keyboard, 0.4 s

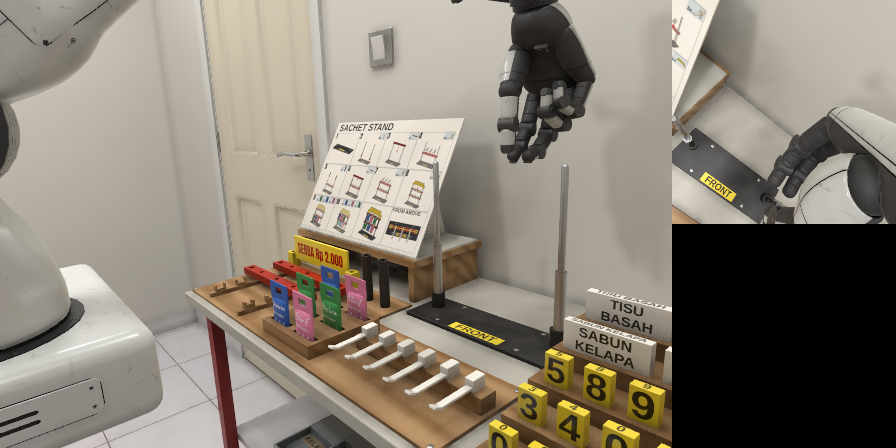R 270 67 741, -33 90 -28, 70 43 57, 19, tips 22 46 177, 34 87 178, 9 87 178, -14 57 94, -30 55 84. Base. Camera 376, -1 22 97, 100 7 0

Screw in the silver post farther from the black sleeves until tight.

> d26 s36 q35 x1
